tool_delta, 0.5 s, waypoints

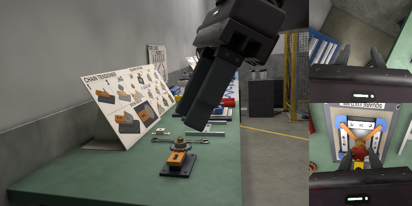R 249 195 1250, 0 100 0, -16 0 -99, 37. L 37 65 280, -50 87 -3, -7 0 100, 48. Base. Camera 319, -1 18 98, 100 8 0

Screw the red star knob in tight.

R498499501500500629490 L500499500 B500500501
